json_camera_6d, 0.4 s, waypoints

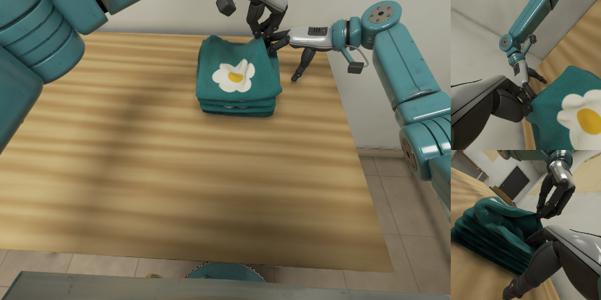R 144 -229 562, -43 34 84, -85 -47 -25, 96, tips 15 -12 123, 21 98 126, 4 106 125. L 75 -266 473, -10 22 97, -97 18 -14, 0, tips 17 -48 121, 21 -57 126, 4 -45 120. Base. Camera 1221, 0 -51 -86
{"right": {"position": [0.144, -0.229, 0.562], "rotation": [-0.309, 0.818, -0.485, -0.849, -0.467, -0.247], "gripper": 0.096, "thumb": [0.015, -0.012, 0.123], "index": [0.021, 0.098, 0.126], "middle": [0.004, 0.106, 0.125]}, "left": {"position": [0.075, -0.266, 0.473], "rotation": [0.205, 0.959, -0.196, -0.974, 0.179, -0.142], "gripper": 0.000, "thumb": [0.017, -0.048, 0.121], "index": [0.021, -0.057, 0.126], "middle": [0.004, -0.045, 0.120]}, "base": [0.000, 0.000, 0.000]}

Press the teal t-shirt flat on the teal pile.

{"right": {"position": [0.146, -0.230, 0.566], "rotation": [-0.322, 0.812, -0.486, -0.853, -0.472, -0.224], "gripper": 0.096, "thumb": [0.015, -0.012, 0.123], "index": [0.020, 0.090, 0.127], "middle": [0.004, 0.105, 0.125]}, "left": {"position": [0.075, -0.266, 0.474], "rotation": [0.208, 0.958, -0.198, -0.973, 0.182, -0.146], "gripper": 0.000, "thumb": [0.021, -0.077, 0.104], "index": [0.019, -0.030, 0.112], "middle": [0.005, -0.044, 0.119]}, "base": [-0.001, 0.000, 0.000]}
